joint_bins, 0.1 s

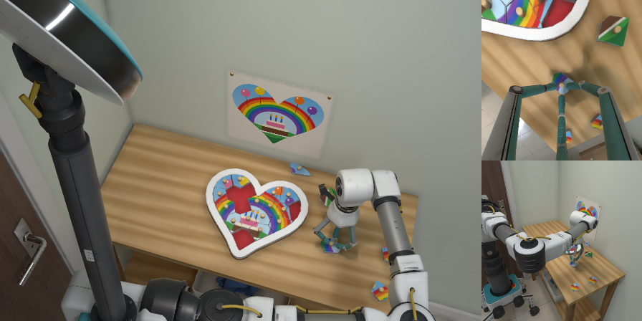R joints 89 86 -82 103 -90 91 -92, 446 -453 48, 0 0 -100, 33 -94 0, 22, tips 0 -17 199, 15 9 199, -15 9 199. Torso joints 255. Base. Camera -310 -299 1472, 56 9 -82, 19 -98 2

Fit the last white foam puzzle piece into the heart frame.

126 127 127 128 127 124 128 31 128 128 128 128 128 128 129 128 128 128 128 128 128
